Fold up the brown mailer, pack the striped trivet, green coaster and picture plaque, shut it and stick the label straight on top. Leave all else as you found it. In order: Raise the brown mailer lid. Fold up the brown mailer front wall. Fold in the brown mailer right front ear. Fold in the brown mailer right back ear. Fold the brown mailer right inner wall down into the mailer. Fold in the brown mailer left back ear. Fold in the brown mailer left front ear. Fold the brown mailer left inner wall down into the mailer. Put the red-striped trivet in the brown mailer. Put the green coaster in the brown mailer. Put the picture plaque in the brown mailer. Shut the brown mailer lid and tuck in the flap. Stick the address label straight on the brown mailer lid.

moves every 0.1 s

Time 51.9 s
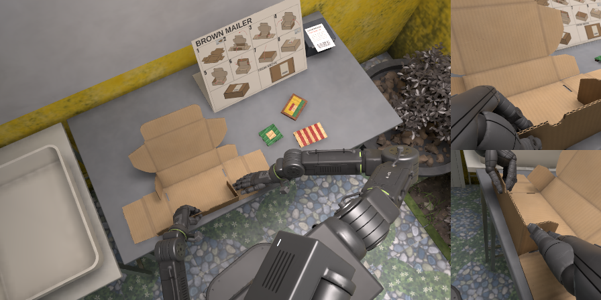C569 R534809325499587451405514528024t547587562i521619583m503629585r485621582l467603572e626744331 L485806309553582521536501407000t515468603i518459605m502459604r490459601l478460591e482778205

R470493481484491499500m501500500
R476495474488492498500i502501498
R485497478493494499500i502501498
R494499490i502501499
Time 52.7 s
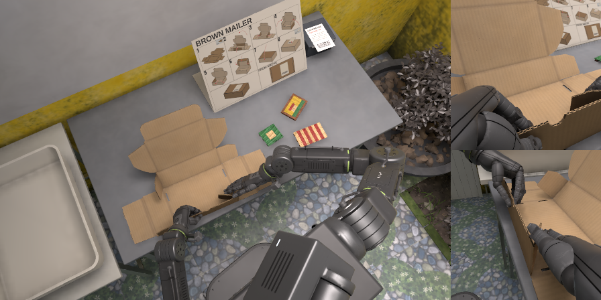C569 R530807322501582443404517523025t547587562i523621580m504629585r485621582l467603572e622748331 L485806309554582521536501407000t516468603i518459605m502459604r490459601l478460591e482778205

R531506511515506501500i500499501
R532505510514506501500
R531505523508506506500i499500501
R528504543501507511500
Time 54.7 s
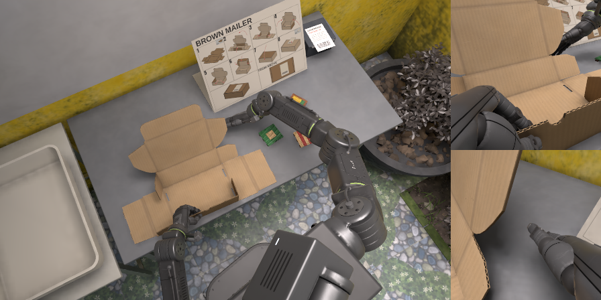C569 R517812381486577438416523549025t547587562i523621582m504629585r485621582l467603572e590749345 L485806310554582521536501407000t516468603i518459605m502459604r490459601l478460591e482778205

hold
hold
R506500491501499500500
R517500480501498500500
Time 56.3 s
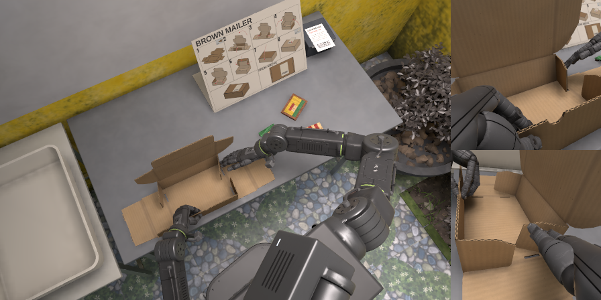C569 R525808346498590456404511527024t547587562i521619582m502628586r485621582l467603572e614745339 L485806310553582521536501407000t516467603i518458605m502459604r490459601l478460591e482778205

R467503489509503501500i501501499
Ri500501500
R506499502498500500500m501501498
R529497509492497500500
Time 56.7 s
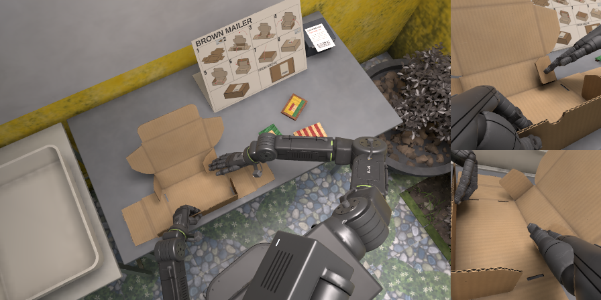C569 R515809343497593464405508530025t547587562i523621581m504629586r485621582l467603572e610749339 L485806310553582522536501407000t516467603i518458605m502459604r490459601l478460591e482778205

R544497516488498499500
R550499521487501498500m499500500
R551501518494500500500
R551502509504495504500
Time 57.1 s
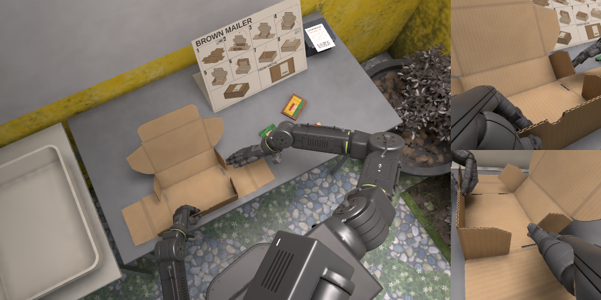C569 R532808348498588452405513527025t547587562i523621581m504629585r485621582l467603572e620741339 L485806310553582522536501407000t516467603i518458605m502459604r490459601l478460591e482778205

R551503501512490507500m500500501
R551504498515488508500
R551505497516487509500
R551506498516487510500
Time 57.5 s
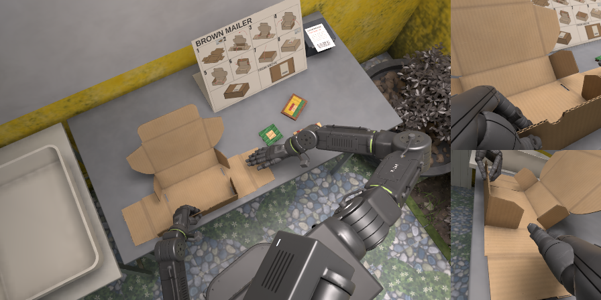C569 R548809349495593465402501518025t547587562i523621581m504629585r485621582l467603572e632730334 L485806310553582522536501407000t516467603i518458605m502459604r490459601l478460591e482778205

R551509499516488510500 L502503498
R552512499516489510500 L502495497
R552518500516490510500 L502487497
R550523499517491511500e517505476 L501480497
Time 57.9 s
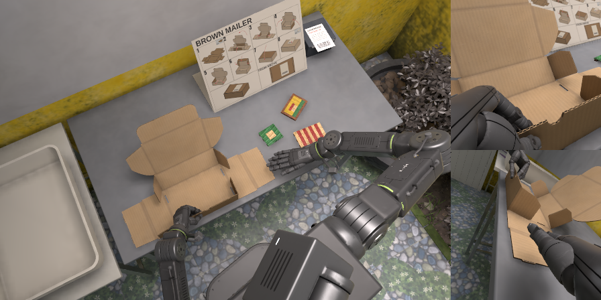C569 R569814349485598485401485500025t547587562i523621581m504629586r485621582l467603572e639720330 L486804309553582521536500407000t515467603i517457605m502458605r490459601l477460591e482778205

R537528497514493510500e515526467 L501476497t504465476i498523486
R518532492510496507500e509541464 L501476497
R498526490e502538473 L501482497
R487515490e499526483
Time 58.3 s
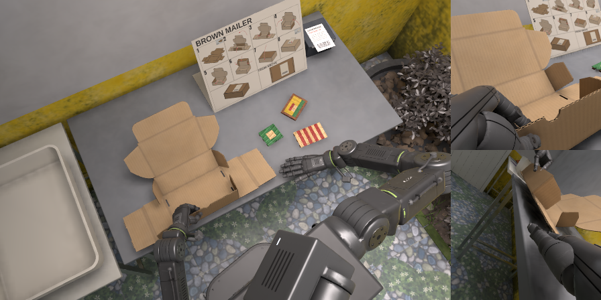C569 R577824348476597497403475491025t547587562i523621581m504629586r485621582l467603572e643732319 L486796308553582521536500407000t516465602i517456606m502459605r490460601l478460591e481778205

R482504491e499514490 L499497499t503467478i498525485m502510494
R482500491
R482499491
R482500491 Lm500511493
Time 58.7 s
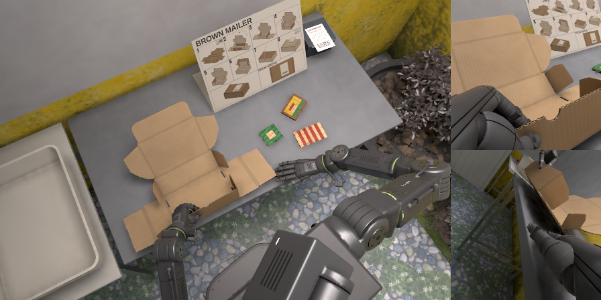C569 R572825345476597497403476491025t547587562i523621581m504629586r485621582l467603572e642736317 L486795308553582521536500407000t517465602i517456606m505459605r490460600l478460591e481778205

R487499493
R493499496
hold
hold
hold
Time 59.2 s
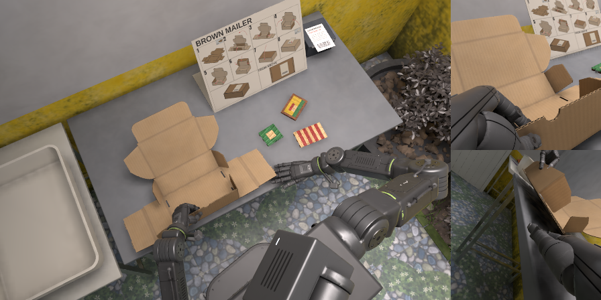C569 R567825344476597497403476491025t547587562i523621581m504629586r485621582l467603572e642736318 L486795308553582521536500407000t517465602i517456606m502459604r490460600l478460591e481778205

hold
hold
R500499498 L500499498
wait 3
L499508499
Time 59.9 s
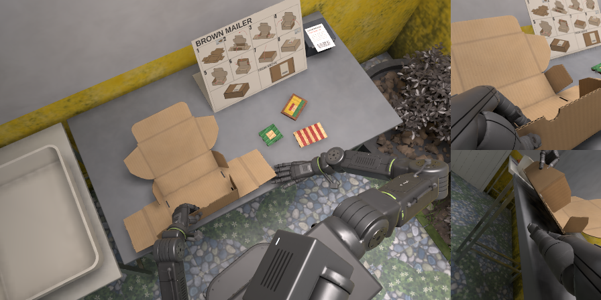C569 R567825343476597497403476491025t547587562i523621581m504629586r485621582l467603572e642736318 L486795308553582521536500407000t517465602i517456606m502459604r490460600l478460591e481778205

L499517499
L499522500
R499498500501499500500 L499523500
R495487509501495498500 L499523501
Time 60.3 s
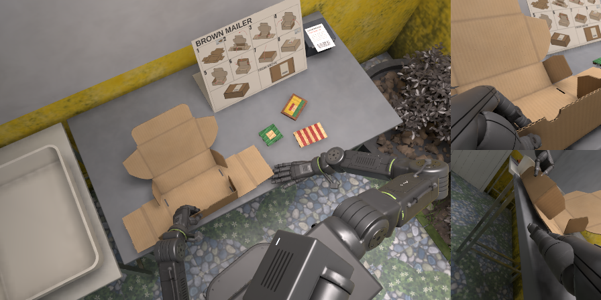C569 R567825344476597497403476490025t547587562i523621581m504629586r485621582l467603572e642736318 L486803309554582521536500407000t517466603i517457605m502459604r490460600l478460591e482778204

R491474517501492496500 L499522501
R486464517501492494500r501501499 L499516500t502466477r500501500
R483459509501494494500m500497503
R478458502501496494500m499501498 Lt502465476i498523487m502508495r501502499
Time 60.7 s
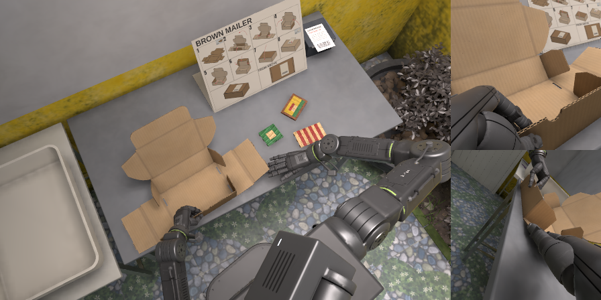C569 R563812348483599497403483481023t547587562i523621581m505626590r485622582l467603572e640727327 L486806309553582522536501407000t517467603i518457605m502459604r490460601l478460591e482778204

R473459498501496495500 L499508499
R469462495501496496500m499504495
R466465492500496497500m499504495
R463471490500497498500
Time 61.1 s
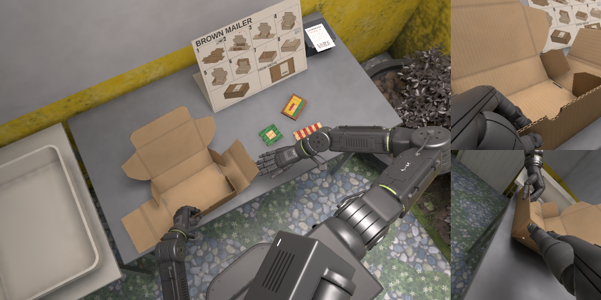C569 R553799346489599497404489476024t547587562i524621581m503628587r486622581l467603572e638719333 L485806309553582522536501407000t518466602i518457605m502459604r491460600l478460591e482778204

R460476488500497499500i499497503
R457481486500497499500i498499500
R458485485500496500500
R470490490i500502498m500501499
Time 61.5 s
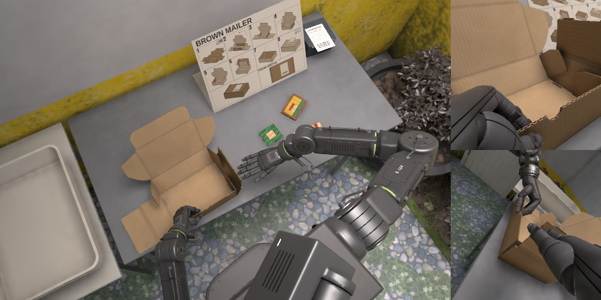C569 R538793342490599497405490471024t547587562i522620582m503629585r486622581l467603572e633729334 L485806309553582522536501407000t518466602i518457606m502459604r491460600l478460591e482778204

hold
hold
R499500499m501501499
hold
Rm501500500
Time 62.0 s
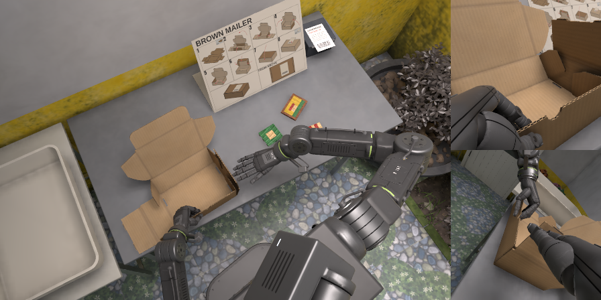C569 R537792341490599497405489471025t547587562i522621581m503629585r486622581l467603572e631732334 L485806309553582522536501407000t518466602i518457606m502459604r491460600l478460591e482778204

Rt509493504i499496505m501498503r500499501
Rt519472517i498487513m501489510r500495505l500499501
Rt511447532i496477518m500481514r502488511l503496505
Rt482429537i496478515m500469515r503481514l506493508
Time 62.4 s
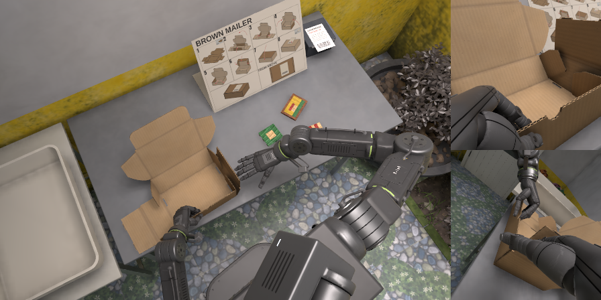C569 R537792341490599497405489471045t564550587i519603597m503613598r487613590l468601575e631732334 L485806309553582522536501407000t518466602i518457606m502459604r491460600l478460591e482778204

Rt451429524i497481510m500474509r503481512l508488511
Rm500482505r502481509l506491508
Rt473475499m500490502r501487506l503495504
Rt490491498m500494501l502496503
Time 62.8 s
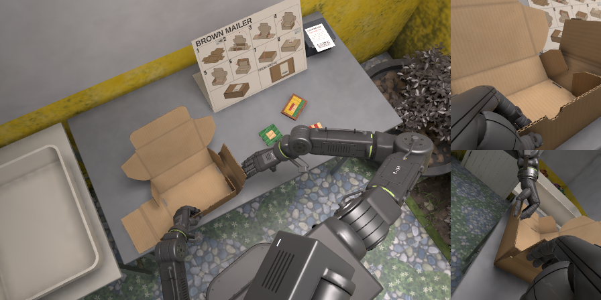C569 R537792341490599497405489471080t516492604i517589604m503588605r489591602l475590584e631732334 L485806309553582522536501407000t518466602i518457606m502459604r491460600l478460591e482778204

Rt495499500i500498501
R491497502501500500500t498508501i500489502m500495500r500493500l501494503
R479493507502499502500t499511501i500486501m500491500r500488500l501491505
R469490510503499503500t500509501i500491501m500494500r500492500l500495503
